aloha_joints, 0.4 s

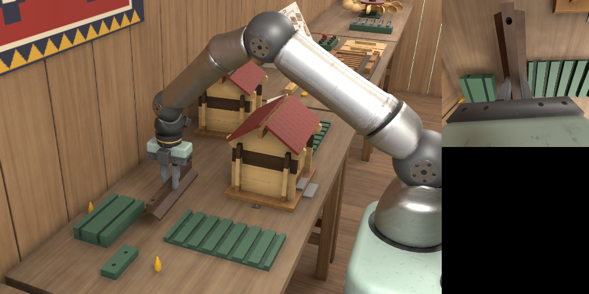R joints -3 52 -15 83 17 47 69, 641 -76 100, 0 0 -100, -100 -5 0, 18. Torso joints 584. Base. Camera 73 950 787, 34 -83 -45, -92 -39 1
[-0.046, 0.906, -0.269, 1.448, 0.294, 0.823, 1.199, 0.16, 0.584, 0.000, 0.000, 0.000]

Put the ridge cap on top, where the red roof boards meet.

[-0.031, 0.706, -0.315, 1.487, 0.246, 0.988, 1.173, 0.00, 0.584, 0.000, 0.000, 0.000]
